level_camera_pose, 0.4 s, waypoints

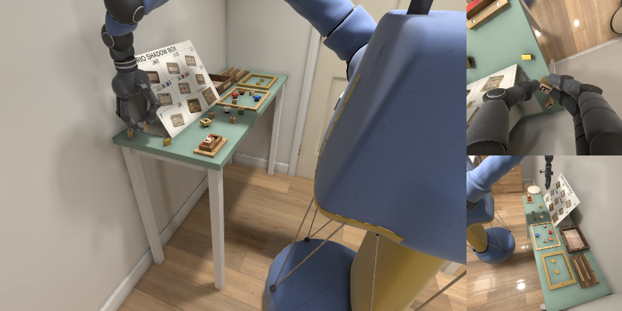R -295 366 736, 2 99 11, -75 9 -65, 15, tips 0 -20 175, 15 15 176, -15 20 178. Base. Camera 1258, 0 56 83, 100 -1 0
R426592434502599511425509435015t500500500i500500500m500500500 B500500500

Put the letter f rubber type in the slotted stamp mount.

R442591435501600502486503401000t500505498m500492497
